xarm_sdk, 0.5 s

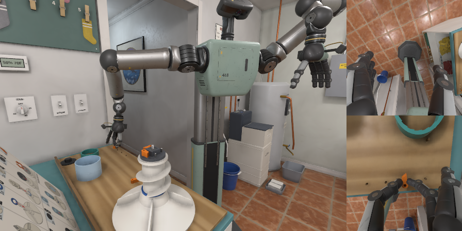R -153 -611 49, 8 -15 -99, -90 -44 0, 6, tips 0 -12 145, 23 85 143, 0 12 146, -23 87 141. L 381 151 412, 0 0 -100, 0 -100 0, 126, tips 0 76 145, 23 -74 147, 0 -74 147, -23 -74 147. Base. Camera 856 -541 425, -94 28 -20, 28 96 -1
right.set_servo_cartesian([-153.4, -611.3, 49.3, -179.9, -9.9, -63.9])
right.set_gripper_position(42)
right.move_thumb(0.0, -11.9, 144.6)
right.move_index(23.0, 84.8, 142.5)
right.move_middle(0.0, 12.2, 146.1)
right.move_ring(-23.0, 86.7, 141.5)
left.set_servo_cartesian([381.0, 151.5, 412.4, -179.9, 0.1, 0.1])
left.set_gripper_position(850)
left.move_thumb(0.0, 75.7, 144.9)
left.move_index(23.0, -74.0, 146.6)
left.move_middle(0.0, -74.0, 146.5)
left.move_ring(-23.0, -74.1, 146.5)
base.move(0.0, 0.0, 0.0)

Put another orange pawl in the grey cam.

right.set_servo_cartesian([-78.7, -590.8, 96.2, -179.5, -10.1, -51.1])
right.set_gripper_position(0)
right.move_thumb(0.0, 0.3, 139.3)
right.move_index(23.0, 84.7, 142.6)
right.move_middle(0.0, -6.6, 137.6)
right.move_ring(-23.0, 86.5, 141.6)
left.set_servo_cartesian([381.8, 151.8, 412.1, -180.0, 0.1, 0.1])
